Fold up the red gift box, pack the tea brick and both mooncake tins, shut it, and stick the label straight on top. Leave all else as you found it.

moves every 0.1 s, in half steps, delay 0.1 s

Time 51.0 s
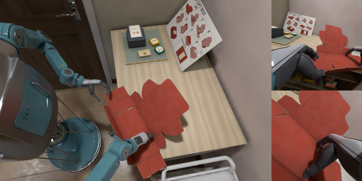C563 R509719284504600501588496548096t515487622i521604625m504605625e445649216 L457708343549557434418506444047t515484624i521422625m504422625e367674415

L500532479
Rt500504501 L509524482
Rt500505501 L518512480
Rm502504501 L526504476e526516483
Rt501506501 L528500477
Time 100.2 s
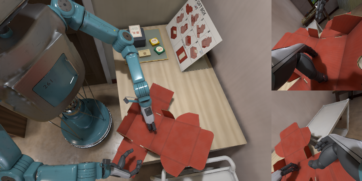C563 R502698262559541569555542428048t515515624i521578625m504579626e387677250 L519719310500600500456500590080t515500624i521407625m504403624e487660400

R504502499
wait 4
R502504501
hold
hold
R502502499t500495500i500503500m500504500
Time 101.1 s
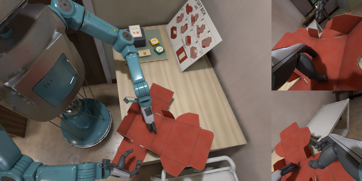C563 R502699263559541569555542428048t515515624i521578625m504579626e387677250 L519719310500600500456500590080t515500624i521407625m504403624e487660400

Rt498486501i500513500m500507500
Rt497486501i500513500
Rt497482499i500511500
Rt497481496
Rt497481495
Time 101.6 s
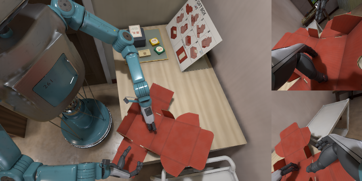C563 R502699262559541569555542428076t512497625i521592626m504585626e387677250 L519719310500600500456500590080t515500624i521407625m504403624e487660400

Rt498483495
Rt498486494
Rt499490495
hold
hold
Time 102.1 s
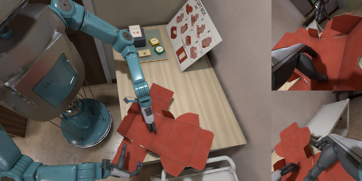C563 R502699262559541569555542428096t509475617i521593626m504585626e387677250 L519719310500600500456500590080t515500624i521407625m504403624e487660400

R520498502506496487500
R541494504514490473500
R549492504518490466500
R549490502516490465500
R550492500516492467500
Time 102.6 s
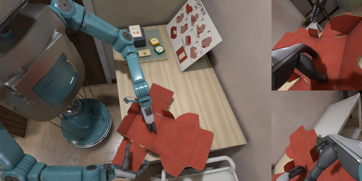C563 R509696264561522576567537436096t509473616i521593626m504585626e390676250 L519719310500600500456500590080t515500624i521407625m504403624e487660400

R551492503515492469500
R553498526511494476500
R553502547507496483500
R541514554
R523524548
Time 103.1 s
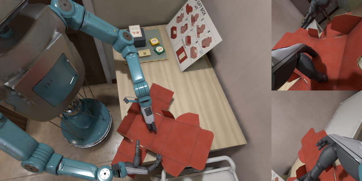C563 R522694270559502581578527443096t509473616i521593626m504585626e404677261 L519719310500600500456500590080t515500624i521407625m504403624e487660400

R503528532
R491528518
R480516511497500497500
R473504513495500494500
R470496516496500493500
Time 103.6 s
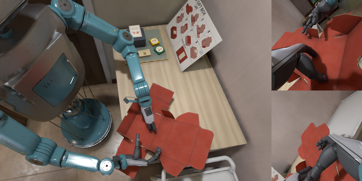C563 R520699277559502581578525442096t509473616i521593626m504586626e405680267 L519719310500600500456500590080t515500624i521407625m504403624e487660400

R470498516496500493500m499499499
R470500516497498495500
R470504516499498496500m498498499
R470506516499500498500e463512500
R470508516m497499500e463512498
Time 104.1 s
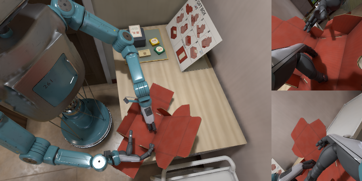C563 R512698281559501581579518442096t509473616i521593626m504585625e396685269 L519719310500600500456500590080t515500624i521407625m504403624e487660400

R470512516500500500500m497500501e463512504
R470516516501502498500m498501502e467512513
R472520517499502496500m499502502
R475524516496502493500m500503501
R485524510490500485500m500503500
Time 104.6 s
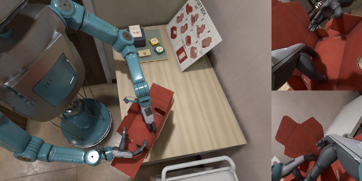C563 R504700285560501580579513440096t509473616i521593626m504586627e387688271 L519719310500600500456500590080t515500624i521407625m504403624e487660400

R492526506488498478500m500499499
R497520503492500483500m498495498
Rt498501501m497494498
Rt494503501m497492498
Rt494504501m498491498
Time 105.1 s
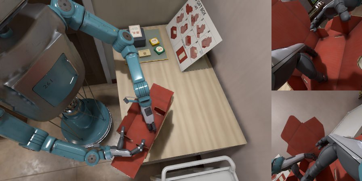C563 R503702286560499580580499440096t516475618i521593626m504587625e388690282 L519719310500600500456500590080t515500624i521407625m504403624e487660400

Rt493498498m498491499
R500514500500500500500t499518507i500495500m501496502
R500516500499500498500t500523507i500490500m501498502
R502516501497500497500t498522506i500489500
R504514499497502495500t496513501i500496500
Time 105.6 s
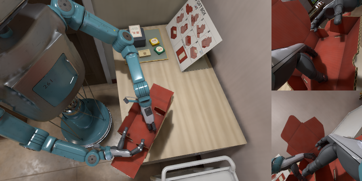C563 R503702286560499580580497440077t521492624i521586626m505584626e388690282 L519719310500600500456500590080t515500624i521407625m504403624e487660400

R505514497499502496500t494510500i500496500
R504516499499502496500t493510500
R505516497497502495500t493510500
R505516497495500494500t493501500i500497500m499498500
R503516497497500495500t493511499i500489499m499494499
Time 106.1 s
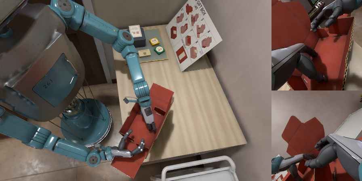C563 R504703286561499579579493439055t523511625i521581626m505581626e390690284 L519719310500600500456500590080t515500624i521407625m504403624e487660400

R502516499497502495500t494521496i500483497m499491498
R504518499497502495500i500487498
R504516499497500495500t493510497i500498499m499498499
R505516497497500495500t494496500i500506501m499502500
R504518499498500493500t494490503i500509502m499504501
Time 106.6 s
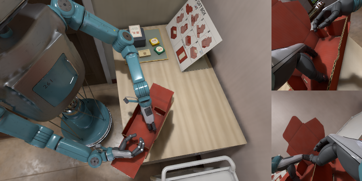C563 R505703285561498579578487439022t522533621i521567624m505573624e393689285 L519719310500600500456500590080t515500624i521407625m504403624e487660400

R504518501496500493500t494487503i500508501m499504501
R502520501496500493500t493487502i500506501m499503501
R502524501495500494500t493488501i500504500m499502500e512496495
R501526502495500494500t492488501i500503500m499502500e513496491
R499526502497500495500e510496495
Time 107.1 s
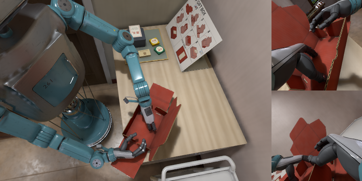C563 R507703285561497579577480440035t525527623i521577625m505578625e397688285 L519719310500600500456500590080t515500624i521407625m504403624e487660400

Rt490488501e506498500
Ri500501500
hold
hold
Rt490488500i500501500m499500500 L495520511
L494500513
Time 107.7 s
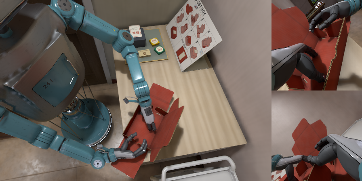C563 R507703285561497579577478440038t525526624i521579625m505580625e398688284 L518719310500600500456500590080t515500624i521407625m504403624e487660400

L495476511
Rt490488501 L496446505t500502500i500499500m501504501
L498416499
L501404504
L510410524498504499500e522458533
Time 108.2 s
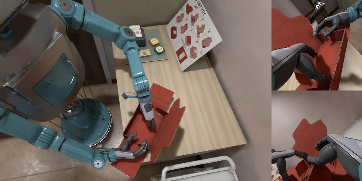C563 R507703284561497579577478440040t526525624i521580625m505580625e398688284 L517706312500600501455499589081t515501625i521405625m504405625e489657403

L521424544494508498500e518460553
L536454569489512495500
L545482588485514496500
L547500601481510501500
L543508604479504506500
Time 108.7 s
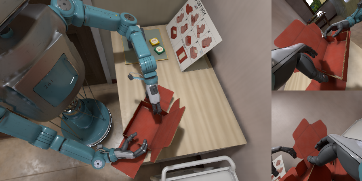C563 R507703284561497579577478440041t526524624i521580625m505580625e398688284 L525693328502600492463508593082t515502625i521405625m504405626e492649419

R491524502500500500500 L538514605475496514500
L531518607474492519500
L529520608473490521500
L527520606471488521500
L524518595474490519500
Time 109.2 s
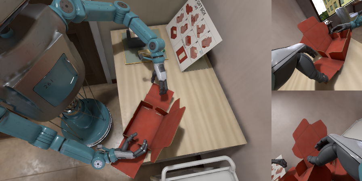C563 R507703284561497579577477440041t526524624i521580625m505580625e398688284 L534696355490595469456523587082t515502625i521405625m504405626e483648441

R491524504 L520516581478492517500
L517512563483494514500
L513510548486494511500
L507506525492496506500
hold
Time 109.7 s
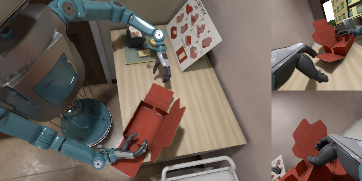C563 R507703284561497579577477440041t526524624i521580625m505580625e398688284 L538699372481586453447532579082t515502625i521405625m504405626e476651447

L501502498
hold
hold
hold
L504520499493496510500t500498500i500503500m500502500
L510540501484492520500t500492500i500508500m500508500
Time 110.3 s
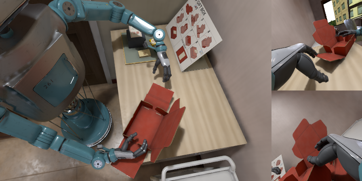C563 R507703284561497579577477440041t526524624i521580625m505580625e398688284 L538699372480586452446532578081t515502625i521405625m504405626e476651447

L511554499480490525500t500489500i500512500m500512500
L509554496483490522500t500489500i500512500m500512500
L500554487489494516500t500490500i500505500m500505500e505526462
L492548477494498505500t500497500i500505500m500505500
L489526468500500494500t500497500m500504500
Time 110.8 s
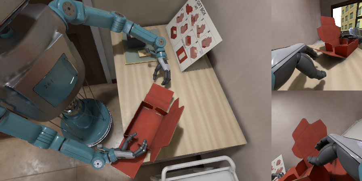C563 R507704285561497579577477440042t525523624i521580625m506580625e398688284 L539712370470574439436531570055t515488625i521418625m504418626e477660437

L488502463504504487500t500497500
L492482469505506476500t500495500i500503500
L497476476506510471500t500499500i501501500
L502474480509512469500t500499500
L506474481508514471500
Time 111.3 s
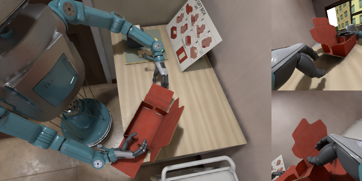C563 R507704285561497579577477440042t525523624i521580625m506580625e398688284 L537710363481580443446540574047t515485625i521422625m504422626e475661438

L506476481510516474500
L505476483510516474500
L505478483512516472500
L504478480512518472500
L503476476512518474500
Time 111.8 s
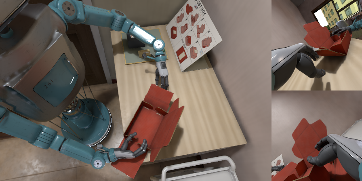C563 R507704285561497579577477440042t525523624i521580625m506580625e398688284 L539704359495588453468543584047t515484625i521422625m504422626e477658439

L502476471511518476500
L502476471514518475500
L501476469514520475500e519478491
L501476469513520477500i499499500
L499476466515518477500
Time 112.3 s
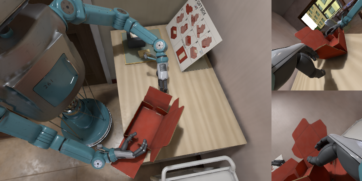C563 R507704285561497579577477440042t525523624i521580625m506580625e398688284 L539698352508592463493538592047t515484625i521422625m504422626e481654437

L491476458518516482500
L485474450521516485500
L483474445522516490500
L482476447521514492500
L489484466514508494500i501499500
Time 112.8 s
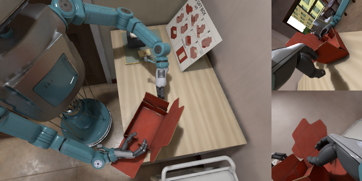C563 R507704285561497579577477440042t525523624i521580625m506580625e398688284 L536691341517596477512521597047t515484625i520422625m504422626e487649430

hold
hold
hold
hold
hold
R489522501503500505500t490495500i500493500m498492500
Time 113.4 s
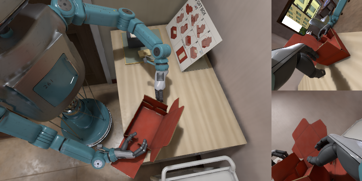C563 R507704285561497579577477440042t525523624i521580625m506580625e398688284 L535690338519596481514517598048t515484625i521422625m504422626e490648427

R487524502504498507500t491501500i500489500m498491500
R484526504505498510500t492507498i500486498m498490499
R486526504505498510500t492506499m499493499
R489524503504500507500t492499500i500497500m499498500
Rt492492501i500503501
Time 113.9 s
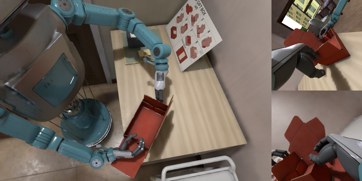C563 R505704285560497580578482440018t524535622i521565623m506571624e395688284 L535690338519596480514517598048t515484625i521422625m504422626e490648427

Rt492490502i500504501m498501500
Rt492489502i500504501 Li499500500
Rt492488502i500503500m498501500
Ri500503500 L497502489498506499500
Rt492488501i500502500 L492502471497514497500
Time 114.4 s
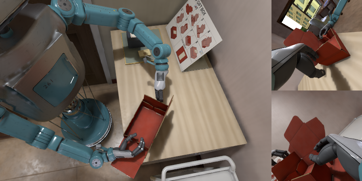C563 R505704285560497580578482440024t523532623i521570625m506572625e395689284 L535690338519596480515517597047t515484625i521422625m504422626e490648427

Rm498501500 L489506459493520496500
L489510459490522497500i501500500
Ri500501500 L491516466488524499500
R494524500 L494518471487524500500m500499500
L495524476487522502500
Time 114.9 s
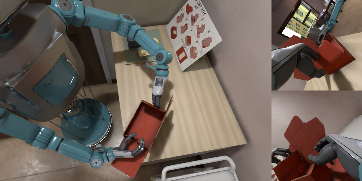C563 R505704285560497580578483440027t524530623i521572625m506572625e395689284 L533692329516594469533525591046t515484625i521424625m504422626e490651420

L496526478485520502500i501497501
Rt491490502 L497528480485520502500
L499530483484520504500i501496501
L501532484485520502500i500496500
L503534484484520499500i500496500
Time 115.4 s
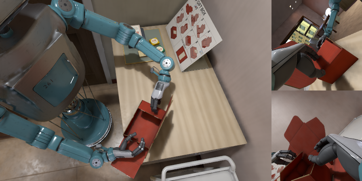C563 R506704285560497580578483440029t524529624i521573625m506572625e395689284 L531698324507588454548538579047t515484625i521423626m504422626e489656410

Rt491491501 L501528488488516499500
Li500497500
hold
Li500499500
hold
L501506498501498498500i500501500
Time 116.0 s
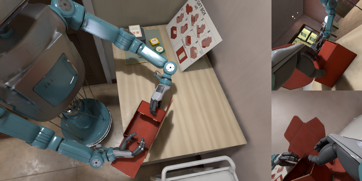C563 R505704285560497580578483440029t524529624i521573625m506572625e395689284 L531702322503585447555543572049t515484625i521419626m504422626e489657401

L499514496503496488500
L498524493504494478500i500502500
L496530493506492473500
L498534493504492472500
L497536495502492471500t500500499i500502499e484518533
